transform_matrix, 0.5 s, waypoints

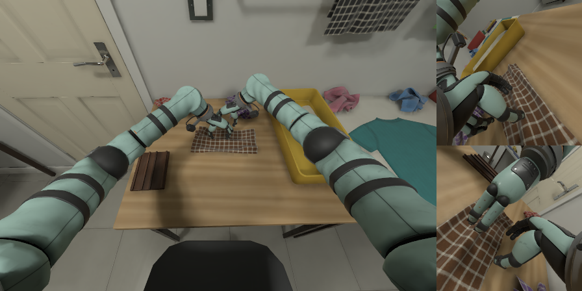R 623 -37 56, -1 0 -100, 14 99 0, 48, tips 12 9 104, 18 69 105, 3 69 105. L 550 -7 57, 0 1 -100, -5 100 1, 48, tips 12 -9 104, 18 -69 105, 3 -69 105. Base. Head 0 46. Camera 145 0 550, 59 0 -81, 0 -100 0
right matrix: -0.990 0.143 -0.007 0.623 0.143 0.990 -0.001 -0.037 0.007 -0.002 -1.000 0.056; gripper: 0.048; thumb: 0.012 0.009 0.104; index: 0.018 0.069 0.105; middle: 0.003 0.069 0.105
left matrix: -0.999 -0.050 -0.002 0.550 -0.050 0.999 0.006 -0.007 0.002 0.006 -1.000 0.057; gripper: 0.048; thumb: 0.012 -0.009 0.104; index: 0.018 -0.069 0.105; middle: 0.003 -0.069 0.105
base: 0.000 0.000 0.000
head: -0.001 0.799

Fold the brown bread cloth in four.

right matrix: -0.998 0.056 -0.005 0.619 0.056 0.998 0.000 -0.025 0.005 -0.001 -1.000 0.022; middle: 0.004 0.069 0.105
left matrix: -0.998 0.055 0.002 0.544 0.055 0.998 0.005 -0.018 -0.002 0.005 -1.000 0.022
